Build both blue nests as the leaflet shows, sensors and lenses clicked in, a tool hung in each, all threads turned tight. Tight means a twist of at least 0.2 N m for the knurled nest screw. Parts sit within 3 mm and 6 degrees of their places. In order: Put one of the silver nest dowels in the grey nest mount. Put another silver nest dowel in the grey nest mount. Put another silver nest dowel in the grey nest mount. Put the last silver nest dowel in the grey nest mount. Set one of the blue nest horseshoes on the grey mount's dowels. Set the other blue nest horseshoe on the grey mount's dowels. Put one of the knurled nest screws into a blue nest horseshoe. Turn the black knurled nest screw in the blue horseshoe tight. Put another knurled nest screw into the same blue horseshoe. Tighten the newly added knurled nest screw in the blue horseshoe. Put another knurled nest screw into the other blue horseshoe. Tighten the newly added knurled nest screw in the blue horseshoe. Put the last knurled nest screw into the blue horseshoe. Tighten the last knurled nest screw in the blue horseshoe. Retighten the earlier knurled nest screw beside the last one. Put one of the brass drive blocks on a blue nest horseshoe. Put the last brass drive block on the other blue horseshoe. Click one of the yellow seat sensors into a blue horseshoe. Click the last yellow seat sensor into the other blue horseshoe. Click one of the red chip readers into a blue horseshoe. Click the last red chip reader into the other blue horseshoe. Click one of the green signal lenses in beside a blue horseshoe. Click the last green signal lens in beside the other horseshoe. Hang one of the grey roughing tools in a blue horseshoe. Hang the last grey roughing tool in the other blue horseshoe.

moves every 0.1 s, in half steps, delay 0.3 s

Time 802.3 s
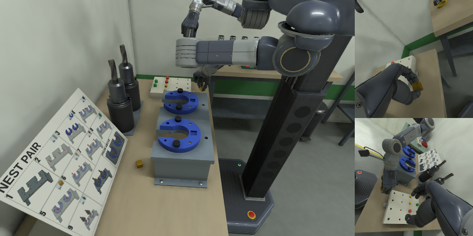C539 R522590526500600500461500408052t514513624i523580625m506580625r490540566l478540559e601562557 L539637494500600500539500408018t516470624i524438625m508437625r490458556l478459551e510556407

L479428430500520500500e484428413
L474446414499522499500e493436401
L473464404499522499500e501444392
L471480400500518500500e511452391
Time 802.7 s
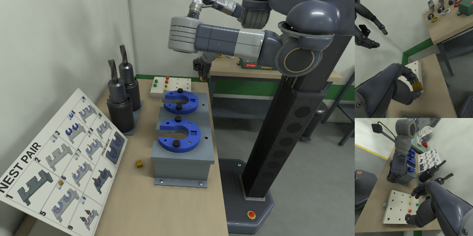C539 R522590526500600499461500408052t514513624i523580625m506580625r490540566l478540559e601562557 L536618482500600501525501403018t516470624i524438625m508437625r490458556l478459551e506539391

L468492397500516500500e521456392
L468500397499516499500e529456400
L468500397499516499500
L470500402500516500500
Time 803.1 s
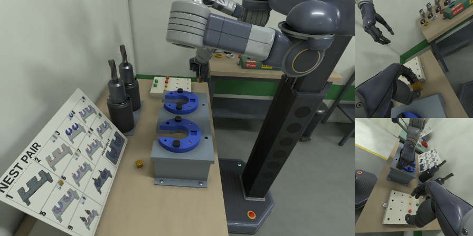C539 R522590526500600500461500408052t514513624i523580625m506580625r490540566l478540559e601562557 L530612464499600501512501401018t516470624i524438625m508437625r490458556l478459551e507530373

L473502410500514500500
L482510432500512500500
L492520465500508500500
L498520487
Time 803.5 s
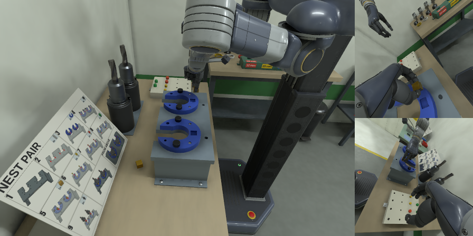C539 R522590526500600500461500408052t514513624i523580625m506580625r490540566l478540559e601562557 L522613439500600501499501400018t516470624i524438625m508437625r490458556l478459551e517526344

L500508497497502500500
Le497496509
L503498500
hold
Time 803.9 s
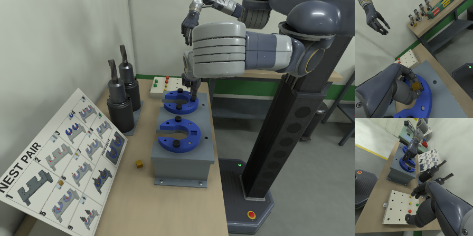C539 R522590526500600500461500408052t514513624i523580625m506580625r490540566l478540559e601562557 L521616435500600500495500400018t516470624i524438625m508437625r490458556l478459551e519532338

hold
hold
hold
L500504500504500501500
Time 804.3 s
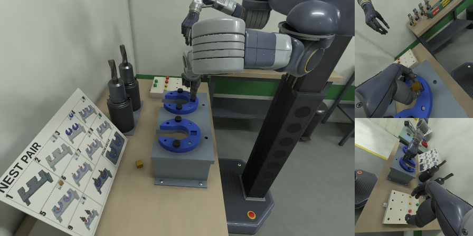C539 R522590526500600500461500408052t514513624i523580625m506580625r490540566l478540559e601562557 L521616435500600500495500400018t516470624i524438625m508437625r490458556l478459551e519531339

L500510500
L501510499503500503500
L501510499
L503508500
L503508500t505463483i497519493m498519491r500499499
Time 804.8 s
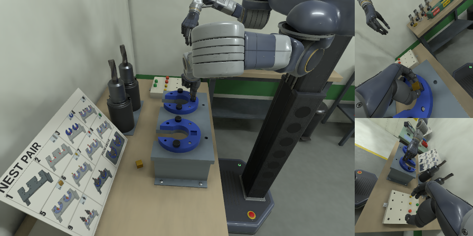C539 R522590526500600500461500408052t514513624i523580625m506580625r490540566l478540559e601562557 L520618435499600502495502400018t516470624i524438625m508437625r490458556l478459551e519532339

L501510499
L501512499
hold
hold
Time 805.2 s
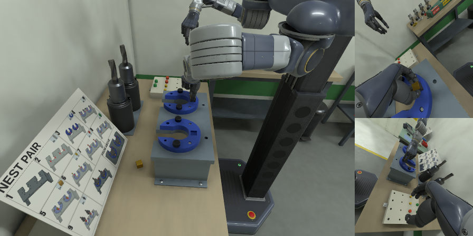C539 R522590526500600500461500408052t514513624i523580625m506580625r490540566l478540559e601562557 L520620435498600502495502400018t516470624i525438625m509438625r490458556l478459551e518533339

L504504499t503471488i496514495m497515493
Lt501490497i499505498m498505498
Lt500501500i500499500m500499500
Lt500502500i501498500m501498500
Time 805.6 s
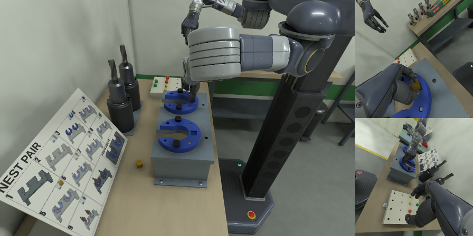C539 R522590526500600500461500408052t514513624i523580625m506580625r490540566l478540559e601562557 L520621435499600502495502400018t516470624i526438625m509438625r490457556l478459551e518534340

Lt500503500i500497500m501497500
Lt501504500i500496500m501496500
Lt501512500i499488500m499489500r500500503l500500503
Lt501519500i499485500m498485500r500501504l500501503
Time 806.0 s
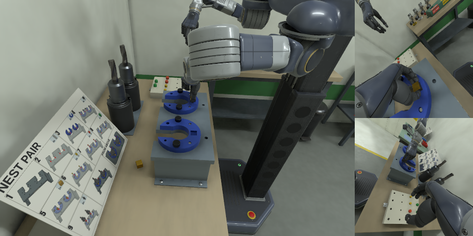C539 R522590526500600500461500408052t514513624i523580625m506580625r490540566l478540559e601562557 L520621435499600502495502400022t515472624i526435625m510435625r490457556l478459551e518534340

Lt500520500m497488500r500502507l501502506
Lt500517500m498494500r500501504l500501504
Lt499511500i499499500r500499504l500500503
Lm499500500r500500502l500500502
